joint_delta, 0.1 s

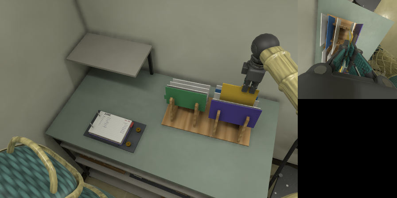R joints 123 50 62 90 -69 -88 122, 795 -353 389, 0 1 -100, -100 -5 0, 2. Torso joints 709. Base. Camera 91 -293 1213, 51 31 -80, 39 -92 -11

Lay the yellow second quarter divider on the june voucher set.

R516491514478512470492498 B500500500
